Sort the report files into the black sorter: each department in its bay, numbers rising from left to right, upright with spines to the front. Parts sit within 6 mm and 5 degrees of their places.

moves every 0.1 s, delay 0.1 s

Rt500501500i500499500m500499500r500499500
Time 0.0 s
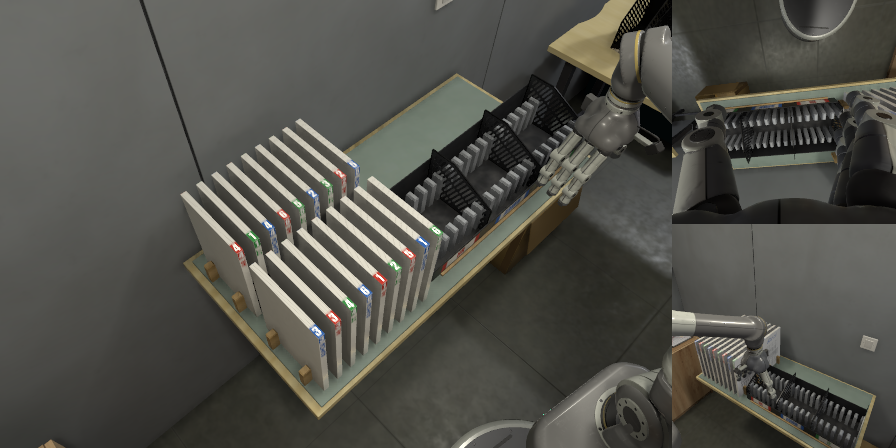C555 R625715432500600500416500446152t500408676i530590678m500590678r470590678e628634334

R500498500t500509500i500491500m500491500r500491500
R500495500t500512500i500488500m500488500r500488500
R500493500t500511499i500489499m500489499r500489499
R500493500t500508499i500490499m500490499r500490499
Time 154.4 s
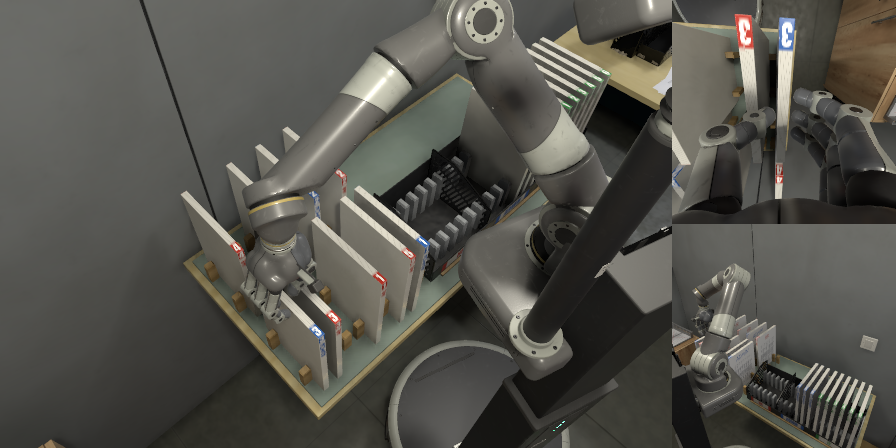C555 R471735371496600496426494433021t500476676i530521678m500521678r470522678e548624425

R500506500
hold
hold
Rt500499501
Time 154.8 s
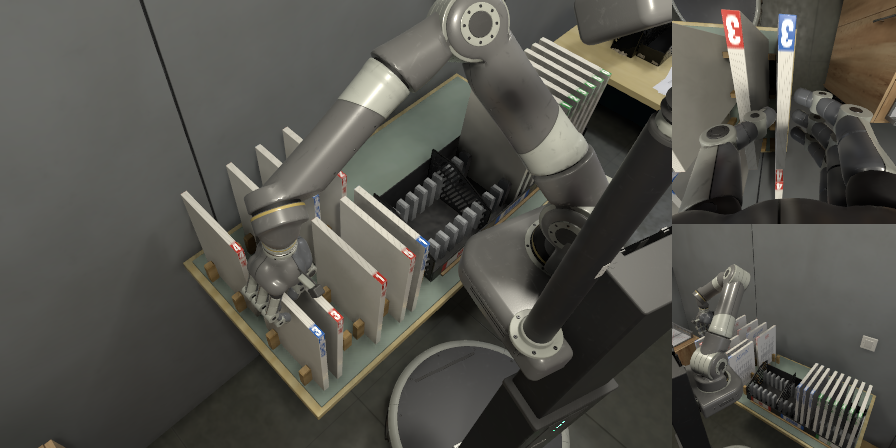C555 R471738371495600496426494433020t500477675i530521678m500521678r470522678e547625425

hold
Rt500503501i500496500m500496500r500495500
R501502501t500505500i500495500m500495500r500494500
R501504501t500505500i500495500m500495500
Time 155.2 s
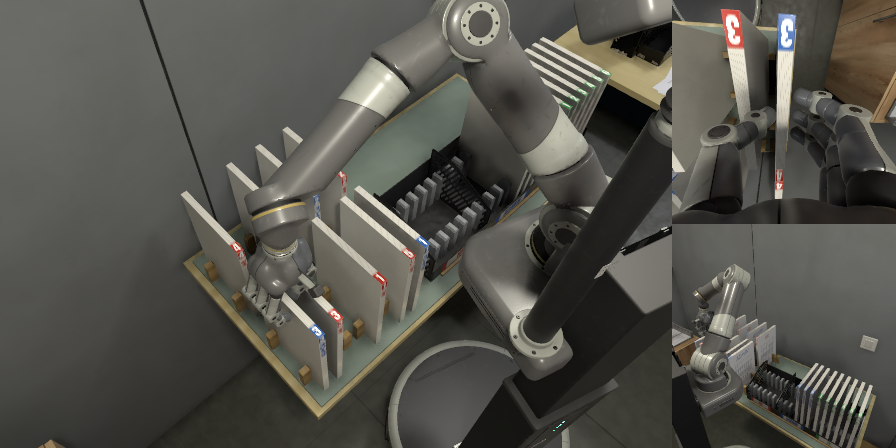C555 R471738371495600496426493433018t500478676i530520678m500520678r470520678e547625425

Rt500499500i500495500m500495500r500494500
R500502500t500501500i500499500m500499500r500499500
Rt500508497i500496498m500496498r500495498
Rt500518493i500493497m500493497r500492497
Rt500523490i500489496m500489496r500488495
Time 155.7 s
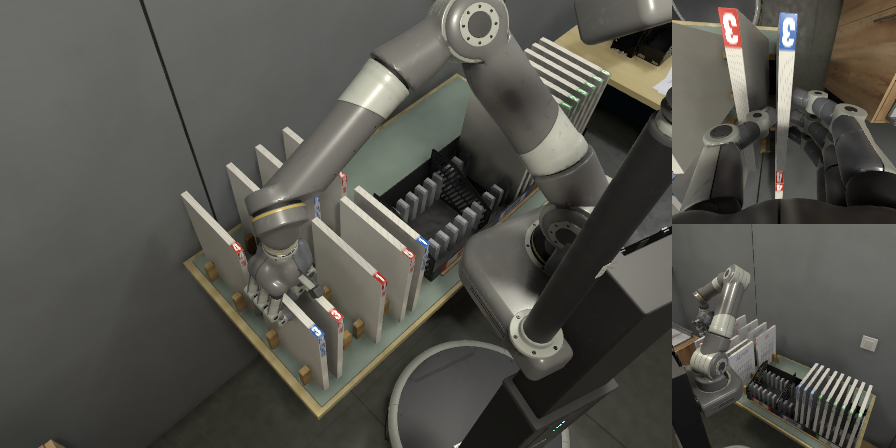C555 R471739371495600496426494433013t500480676i530516678m500516678r470516679e546625425

Rt500521490m500489496
Ri500489496r500488495
R500499500
R500495500
R500488500
R501478500
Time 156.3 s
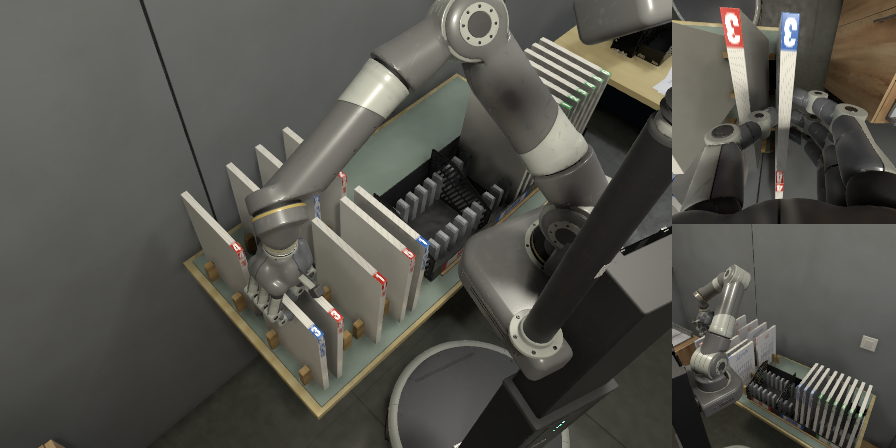C555 R471738371495600496426493433010t500482675i530516678m500516678r470516678e547625425

R501470500
R500472500
R500480500499500500500e507496501
R500490500e504499503
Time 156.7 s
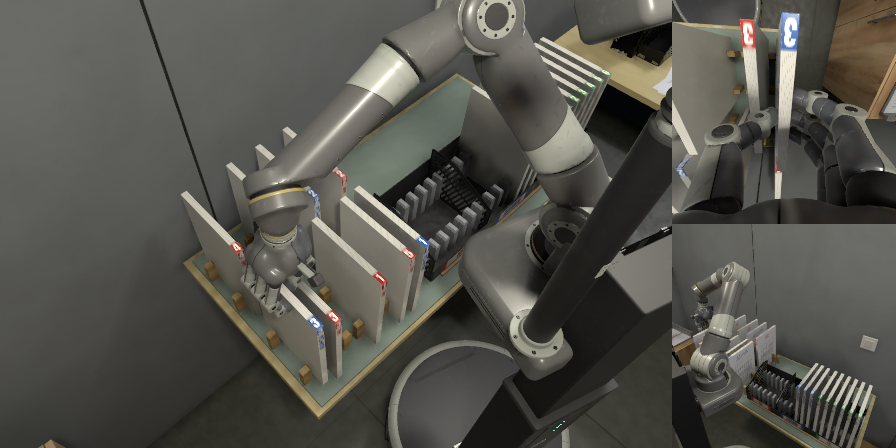C555 R471728371494600496426493433010t500482675i530516678m500516678r470516678e551621424

Re501500501
hold
hold
hold
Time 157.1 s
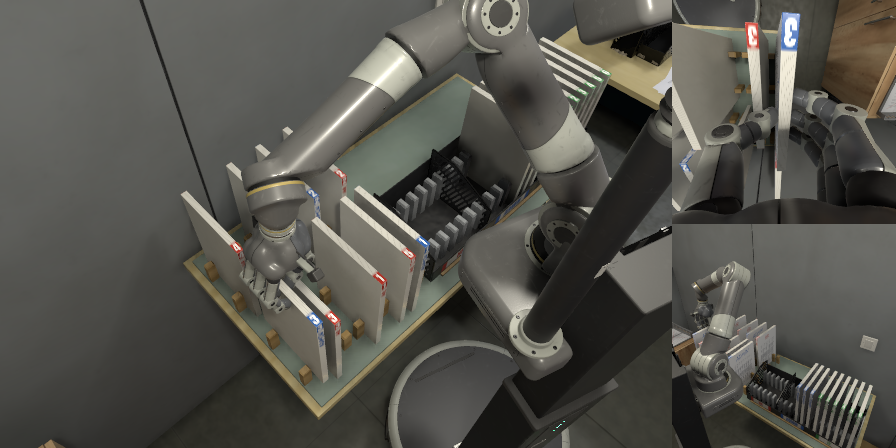C555 R471725371495600495426492433010t500482675i530516678m500516678r470516678e552620425

hold
hold
R501486500
R500471500500500501500
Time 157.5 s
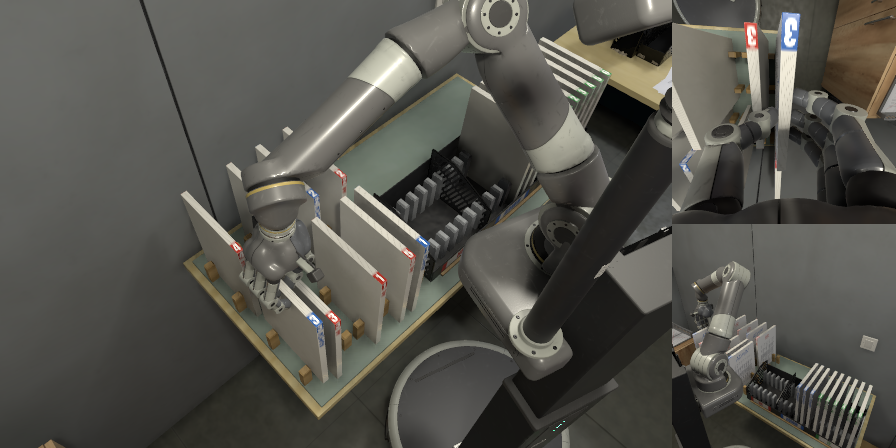C555 R471726371495600495426493433010t500482675i530516678m500516678r470516678e552620425

R501458500
R501450500
R500443500e516487493
R500438500
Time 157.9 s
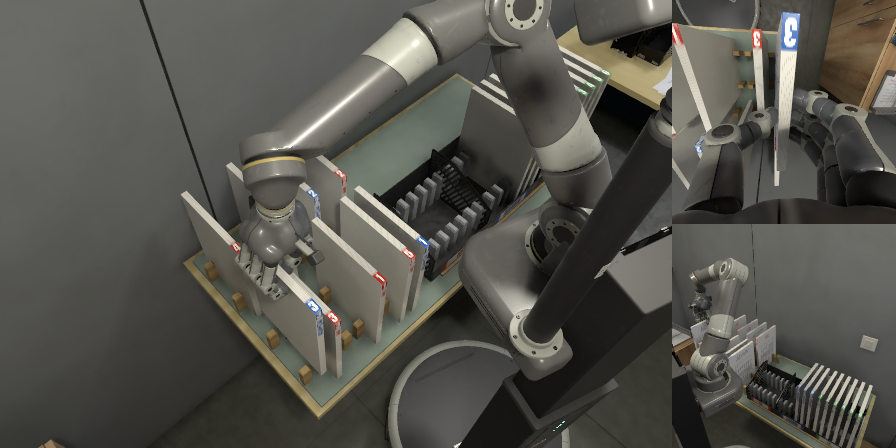C555 R471709371493600495426491433010t500482675i530516678m500516678r470516678e559615422

R500435501
R501433500
R502435501
R503439503e506494488
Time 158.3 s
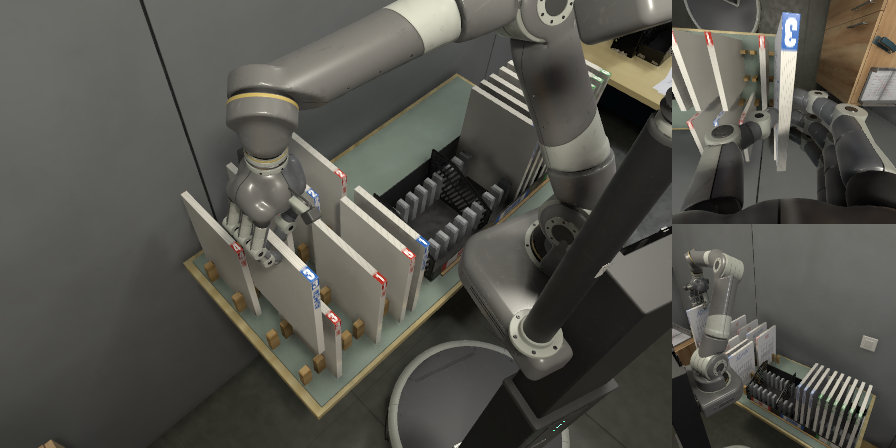C555 R471681371493600495426491433010t500482675i530516678m500516678r470516678e565609416

R508446508
R514455513500500499500
R521469520
R527481526e535486490
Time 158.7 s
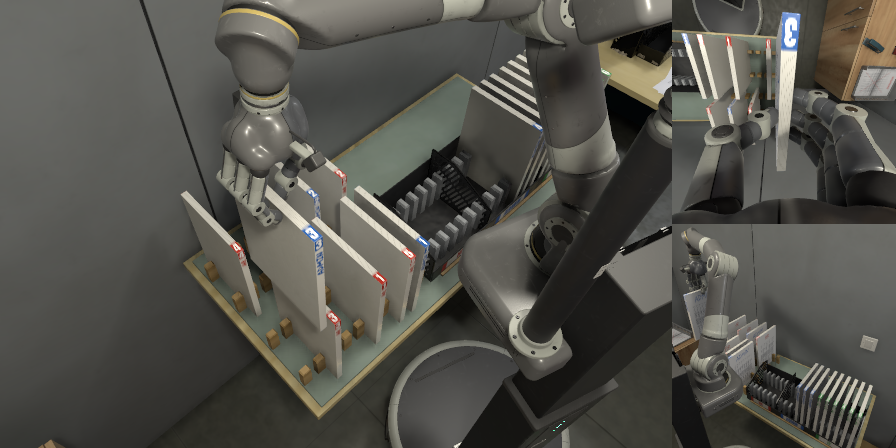C555 R474658374493600494426491433010t500482675i530516678m500516678r470516678e571605412

R525490524
R518496516
R512500512
R510501511
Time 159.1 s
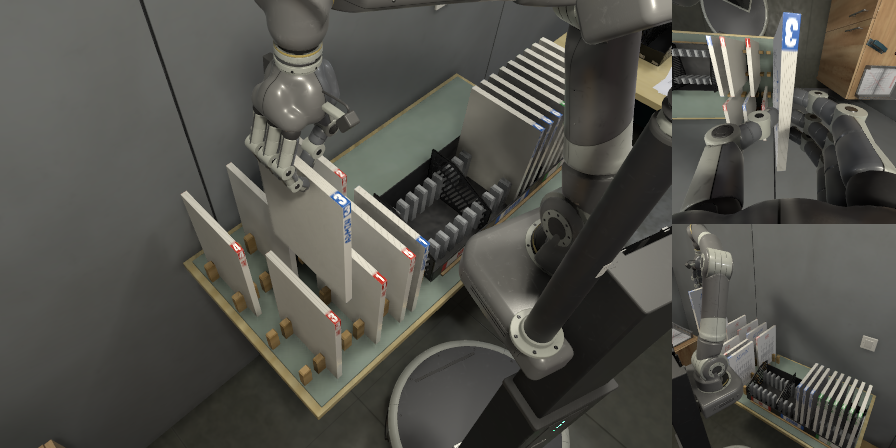C555 R484652383493600494426491433010t500483675i530516678m500516678r470516678e584600407

R512500511
R513499511
R512499511
R511500511e513497489
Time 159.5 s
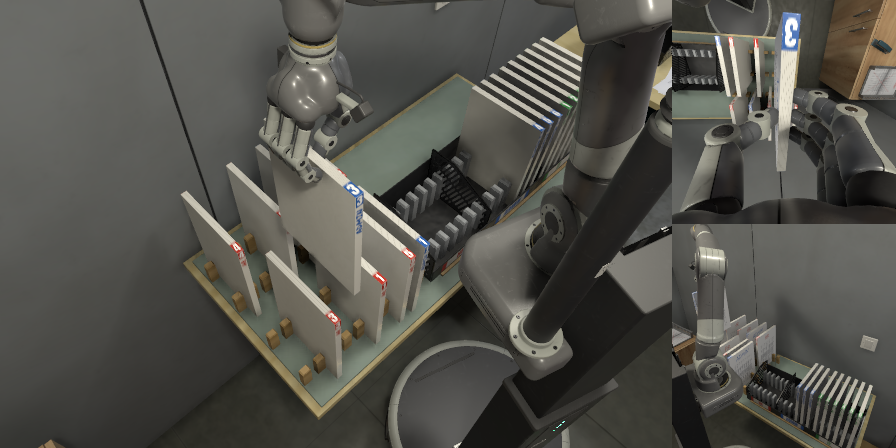C555 R489653388493600494426491433010t500483675i530516678m500516678r470516678e590598402

R511501511e512498496
R513500512e512500506
R514500513e512502518
R514500513e512503524
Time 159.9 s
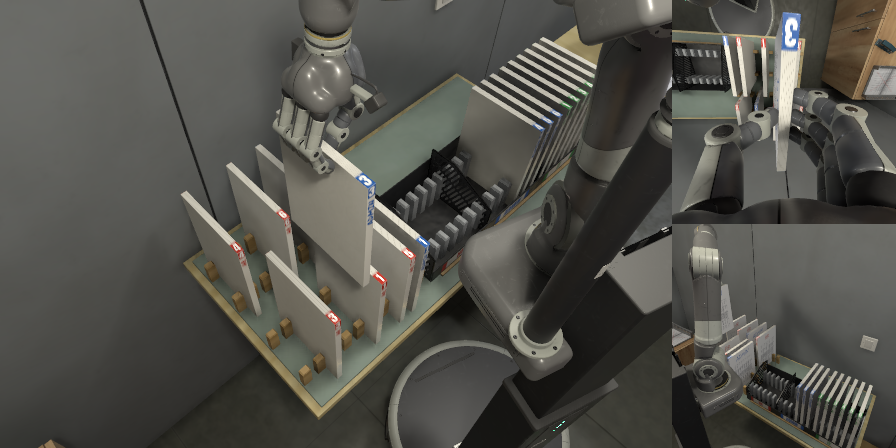C555 R493653393493600495426492433010t500483675i530516678m500516678r470516678e596597401

R513501512e511503522
R513501512e511504518
R514500512e512504516
R515500513e513504517
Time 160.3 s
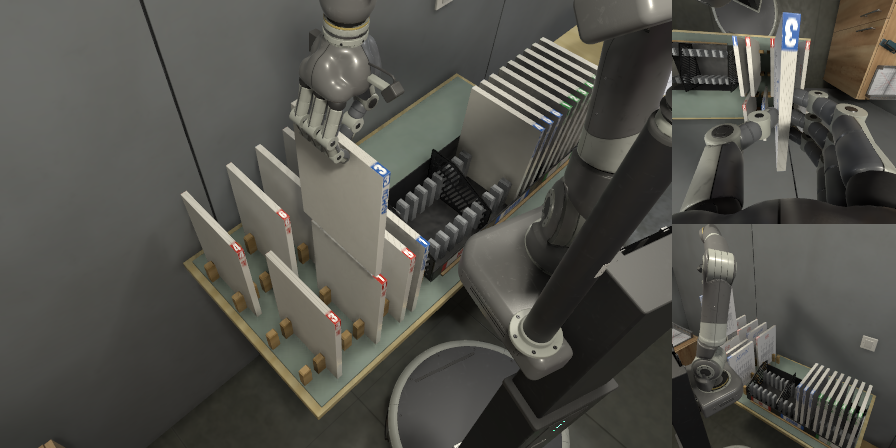C555 R499654399493600495426491433010t500483675i530516678m500516678r470516678e601599411

R527502524e524509526
R540504538e537515535
R548504546e544518534
R549505547e544518527
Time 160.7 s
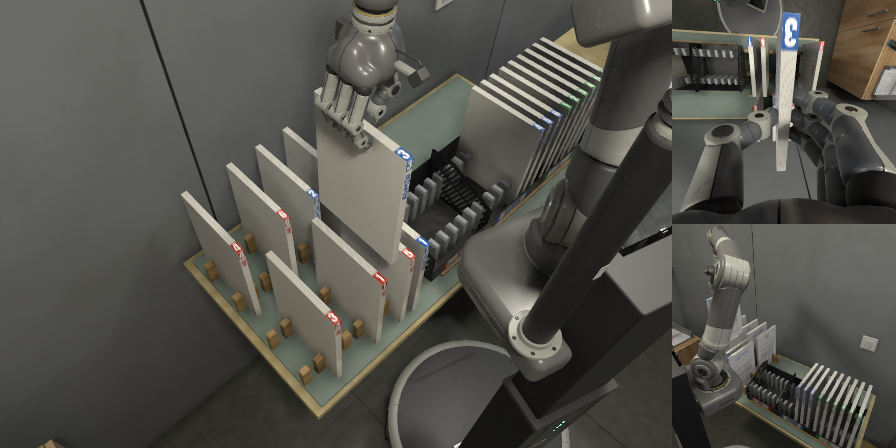C555 R510656409493600495426491433010t500483675i530516678m500516678r470516678e612603423

R547508544e543519520
R546510543e542520514
R546514544e541520509
R546518544e539520505
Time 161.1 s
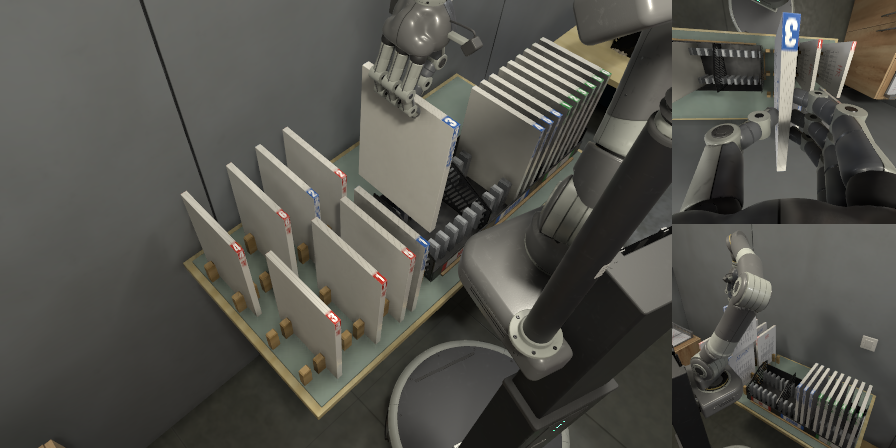C555 R531659429492600494426491433010t500483675i530516678m500516678r470516678e633613434

R545521542e538520502
R544523541e536519498
R544524541e533518495
R544525542e530512487
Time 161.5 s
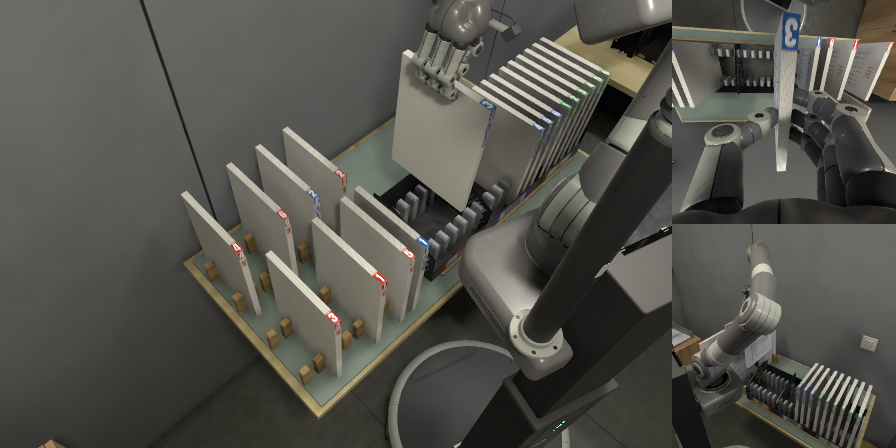C555 R551668448493600494426491433010t500483675i530516678m500516678r470516678e651622435

R544525542t500520491i500488495m500488495e526510485
R543525541e523512488
R543526541
R543527542
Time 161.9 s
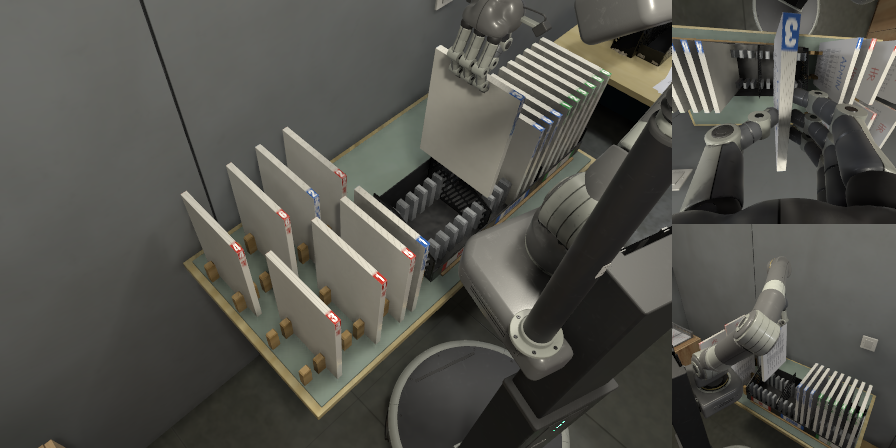C555 R570679466493600494426491433010t500483675i530516678m500516678r470516678e663629431

R541530540
R538533537e515516500
R532535531
R526536526
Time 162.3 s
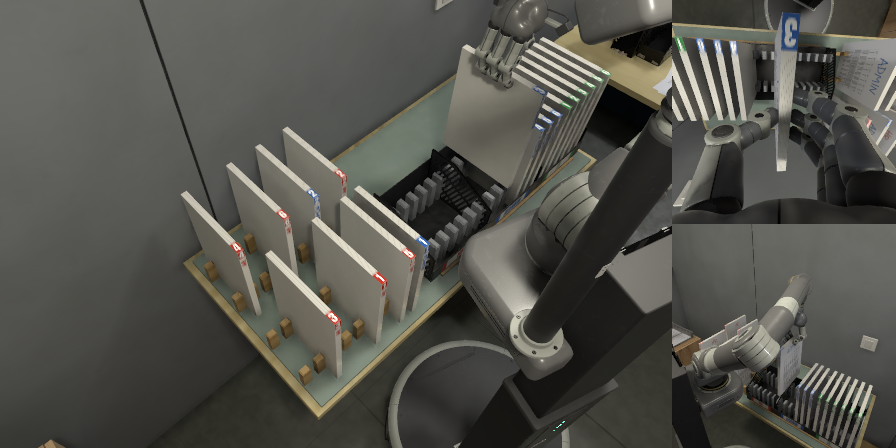C555 R588693484493600494426491433010t500483675i530516678m500516678r470516678e671636429

R519531518
R513523511
R507514507
R503507504
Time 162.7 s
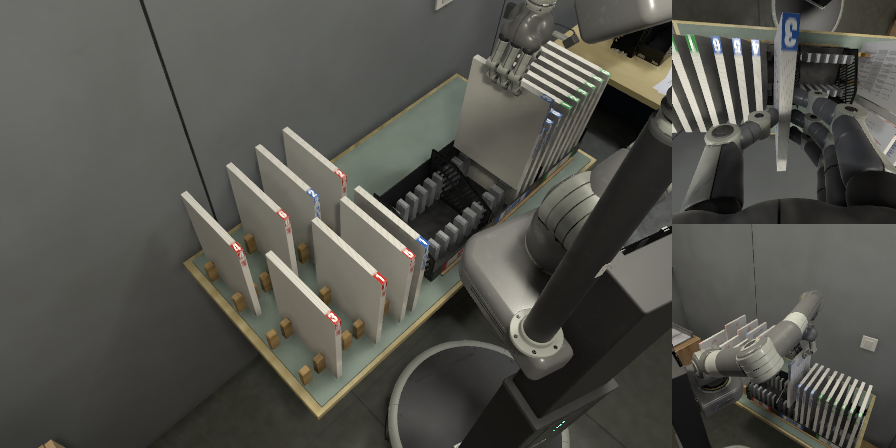C555 R597707492493600494426491433010t500483675i530516678m500516678r470516678e675642430

R501502501
R500500499500499500500
hold
R500499500
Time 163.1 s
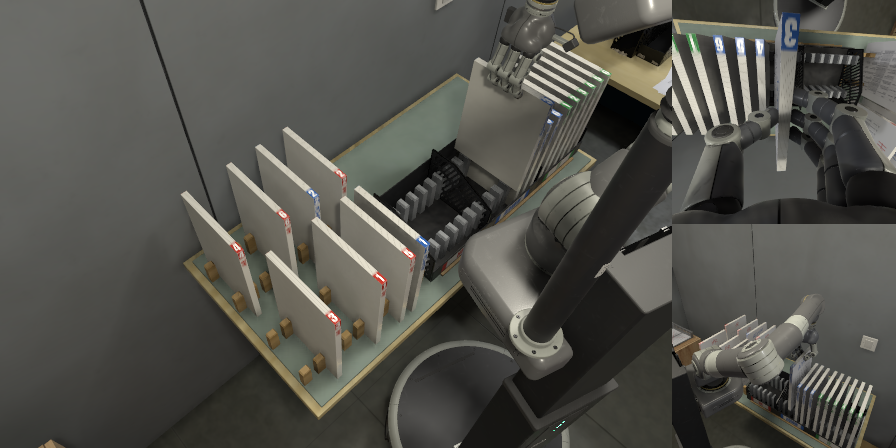C555 R598709493494600494427492433010t500483675i530516678m500516678r470516678e675642431

hold
R499502501e501505503
R498506501
R496509503
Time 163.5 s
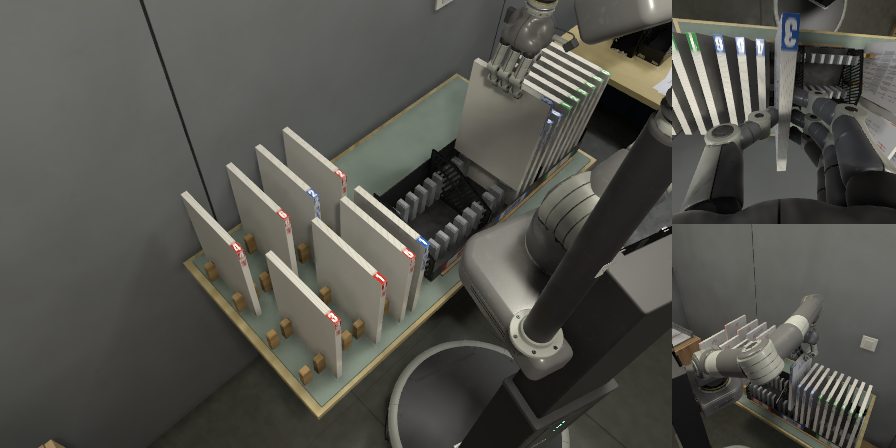C555 R597709493494600494427492432010t500483675i530516678m500516678r470516678e675643431

R495510504
R496510503
R498509502
R499505500
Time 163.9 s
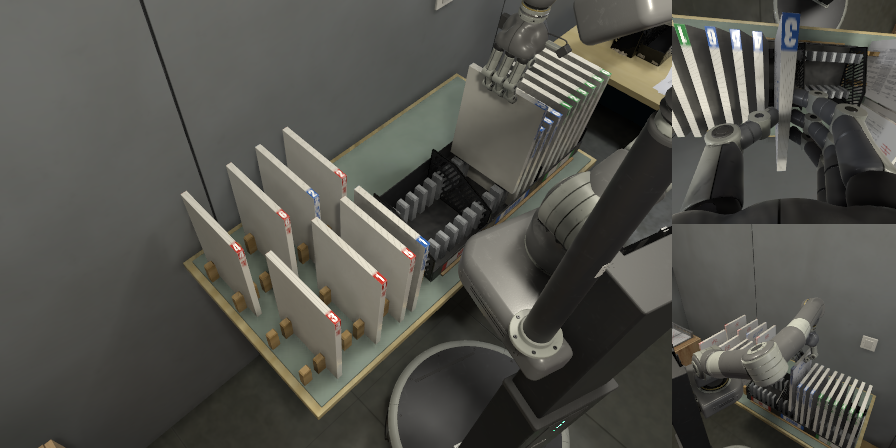C555 R596714495494600494427492433010t500482675i530516678m500516678r470516678e675646434

R500501499
hold
hold
R500507500500500501500
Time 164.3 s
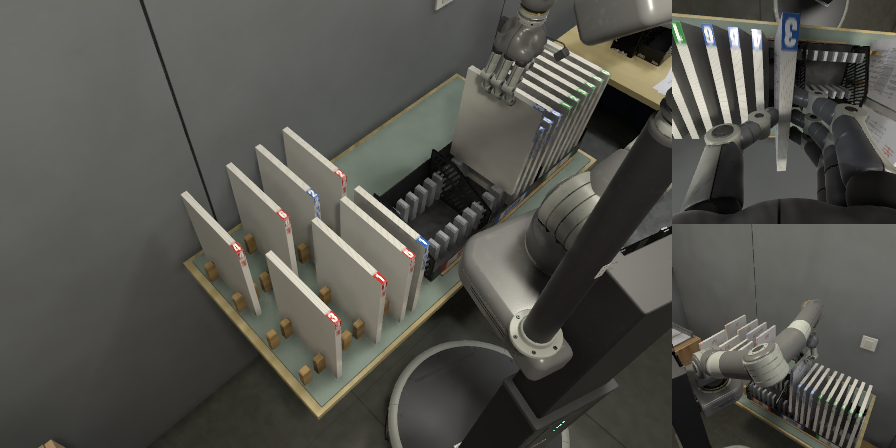C555 R596716495494600494427492432010t500483675i530516678m500516678r470516678e675646435

R500517501
R501526501500500501500e507517506
R501531501
R498532499501500500500
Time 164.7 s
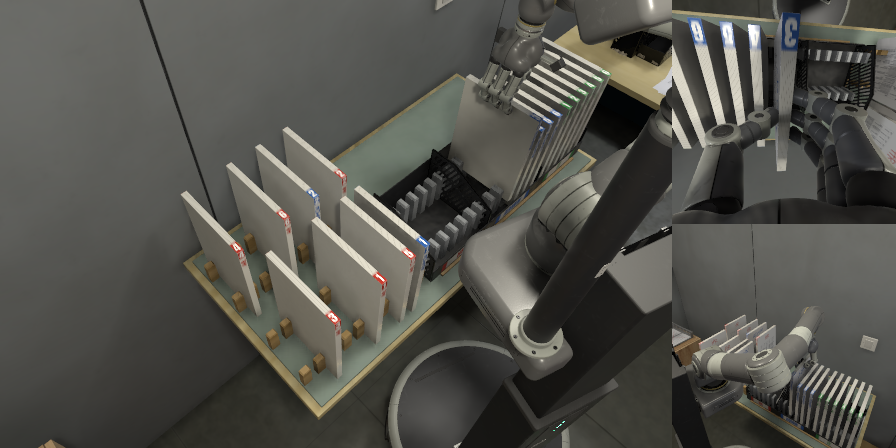C555 R596725495493600494427491433010t500483675i530516678m500516678r470516678e677650436

R496529496501500498500
R496522496501500498500e500510507
R498514498
R500508499
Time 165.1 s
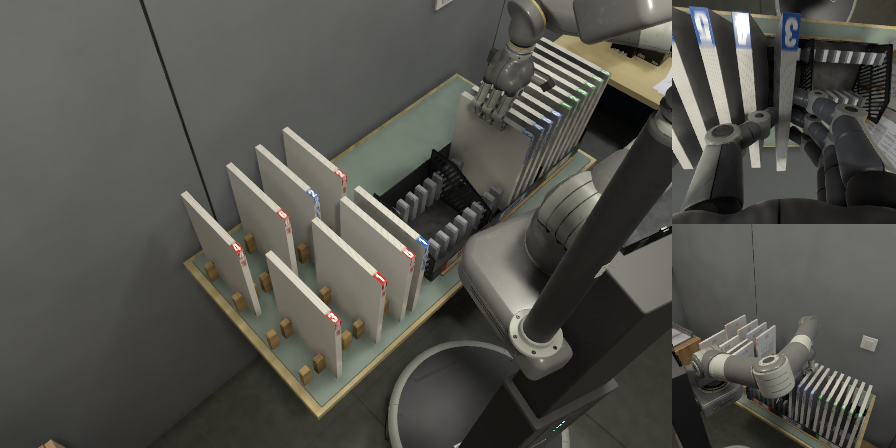C555 R595736495495600496427493433010t500482675i530516678m500516678r470516678e677656439

R499506499
hold
hold
hold
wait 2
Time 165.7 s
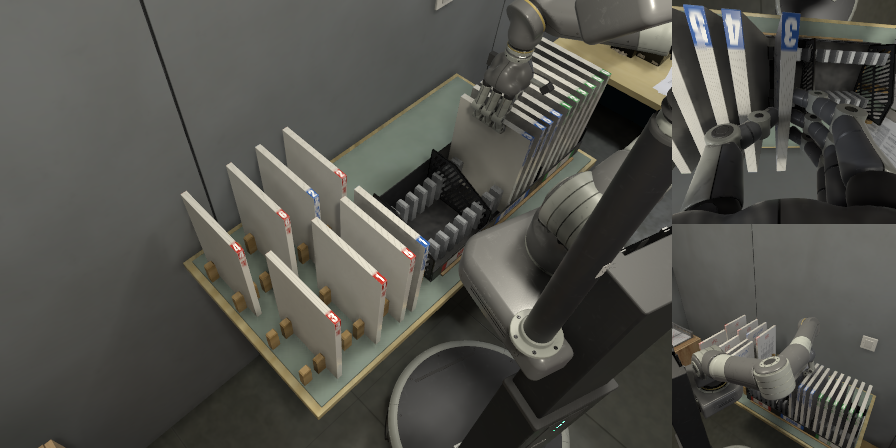C555 R595738494495600496426493433010t500482675i530516678m500516678r470516678e678657440

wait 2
R500502499t500516494i500490497m500491497r500490497
Rt500506498i500496499m500497499r500496499
Rt500499500i500501500m500501500r500501500
R500502499499500500500t500498500i500502500m500502500r500502500
Rt500497500i500503500m500503500r500503500
Rt500497500i500503500m500503500r500504500
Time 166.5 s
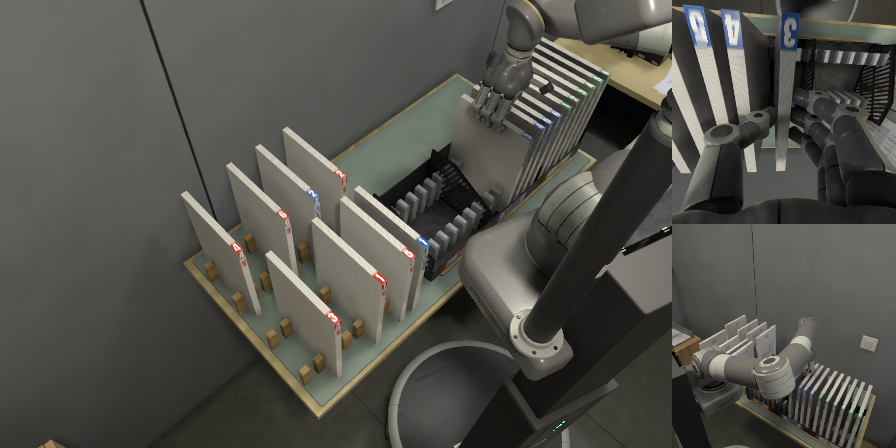C555 R594738494495600496426494433013t500481675i530517678m500517678r470517678e677657440

R500502500t500496500i500503500m500503500
hold
Rt500496500
hold
hold
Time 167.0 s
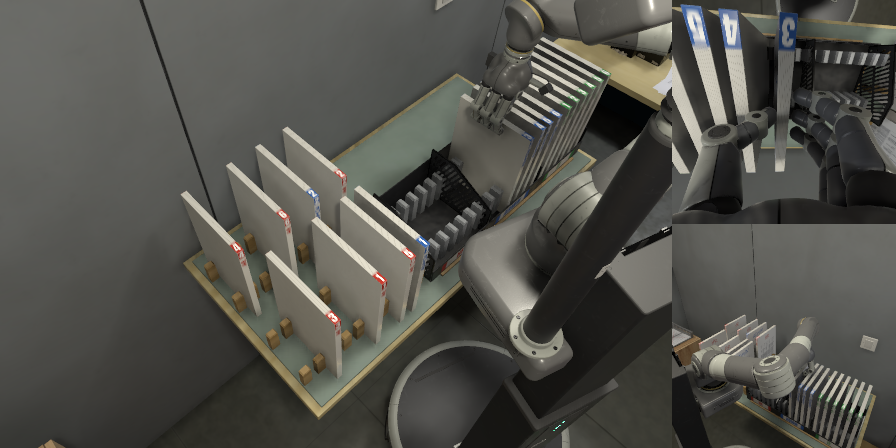C555 R594738494496600496426494433018t500479675i530520678m500520678r470521678e677657440

R501496501t500496501
R501489501
R495483499
R486479495t500501501r500501500
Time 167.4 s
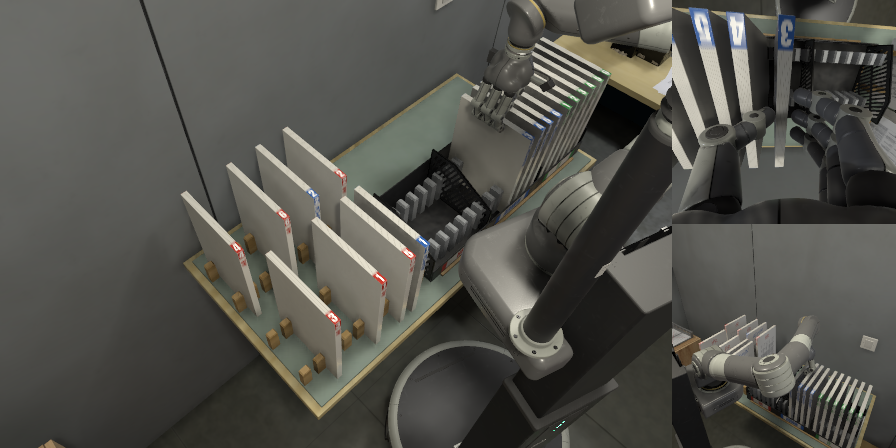C555 R594735494495600495426493433021t500476675i530520678m500520678r470521678e677655439

R472481491t500502500e488493511
R459486488i500501500m500501500e482496520
R448491484t500501500e474497528
R442494482e467497532
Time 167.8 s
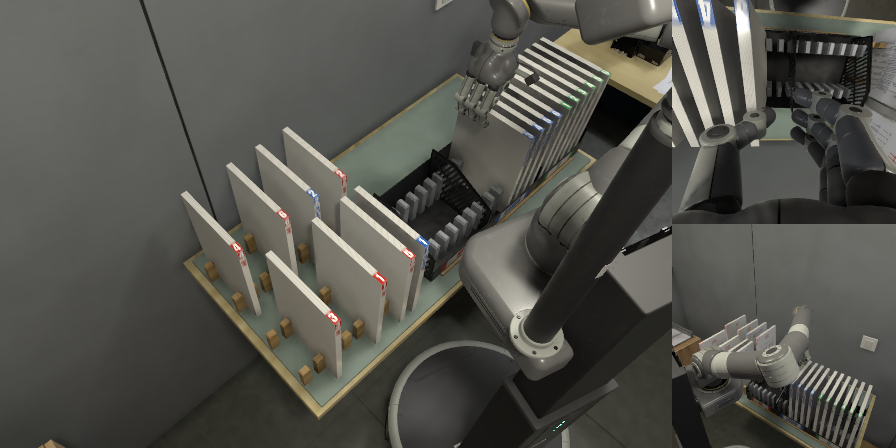C555 R580727490495600495426493433021t500477676i530521678m500521678r470521678e672652444

R439497481e462499534
R438499480t500499500e458500533
R439500481e455501532
R439500481e451501529
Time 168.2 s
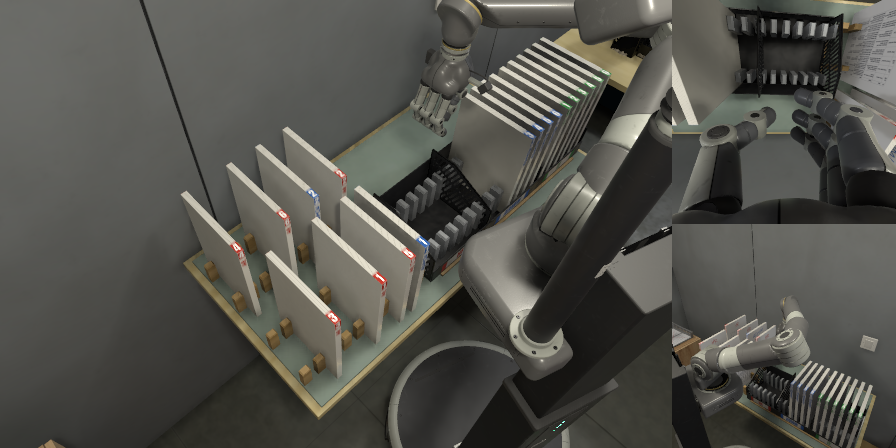C555 R554726481496600495426494433021t500477676i530521678m500521678r470522678e655651459

R438500481e448501526
R438500481e446502523
R438500481e444502519
R439500481501500501500e442502514
